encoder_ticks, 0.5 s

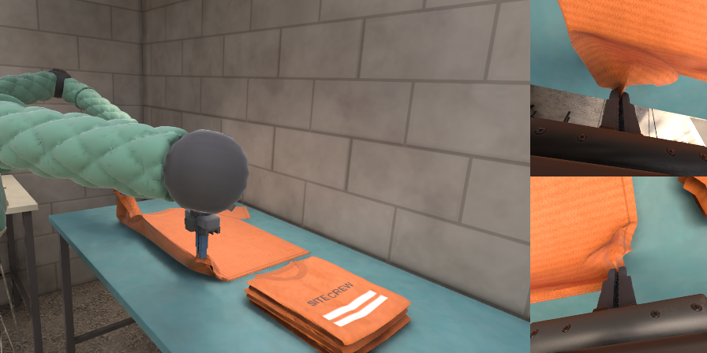R joints 89 66 -107 127 -102 75 -118, 590 -314 887, 1 1 -100, 0 -100 -1, 4. L joints 104 46 -116 126 103 -75 73, 554 154 962, -26 0 -97, 0 -100 0, 4. Torso joints 700. Base. Camera 47 -1157 1343, 66 72 -22, 75 -66 6
3056,2799,828,3488,882,2900,708,4,3228,2573,726,3479,3220,1196,2883,4,700,0,0,2048

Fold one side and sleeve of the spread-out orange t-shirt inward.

3077,2743,831,3385,1026,2959,633,2,3216,2539,759,3344,3324,1125,2777,2,700,0,0,2048
